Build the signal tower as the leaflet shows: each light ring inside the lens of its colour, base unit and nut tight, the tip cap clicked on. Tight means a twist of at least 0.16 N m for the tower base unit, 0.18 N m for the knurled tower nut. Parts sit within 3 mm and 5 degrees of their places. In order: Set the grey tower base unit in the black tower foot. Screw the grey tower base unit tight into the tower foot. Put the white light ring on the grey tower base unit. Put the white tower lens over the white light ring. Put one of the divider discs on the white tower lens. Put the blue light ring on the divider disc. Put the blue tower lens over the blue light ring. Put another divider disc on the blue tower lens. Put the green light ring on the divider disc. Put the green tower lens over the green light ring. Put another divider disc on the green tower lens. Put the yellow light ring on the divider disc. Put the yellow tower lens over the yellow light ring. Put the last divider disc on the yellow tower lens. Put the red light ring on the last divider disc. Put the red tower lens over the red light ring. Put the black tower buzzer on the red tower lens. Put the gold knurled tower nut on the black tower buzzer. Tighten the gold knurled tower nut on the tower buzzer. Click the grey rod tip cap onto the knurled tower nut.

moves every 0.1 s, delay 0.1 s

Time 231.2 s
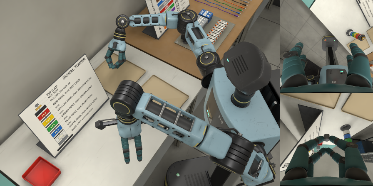C554 R472772489481577439596501471011t518488631i519514631m481505631r481493631e561731521 L493704352501600500481500598112t519566631i519434631m481434631r481566631e561676328

R544446448500473499500
R536455437499471499500
R526467427499470499500
R516478420499470499500
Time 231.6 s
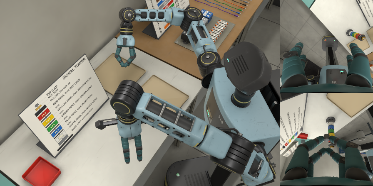C554 R486755472499577436600500499011t518488631i519514631m481505631r481493631e558731520 L493704352501600500481500598112t519566631i519434631m481434631r481566631e561676328

R509487416499472500500e443510479 Le499501500
R505493416499474500500e441508473
R503496422499479500500
R503499431499485500500
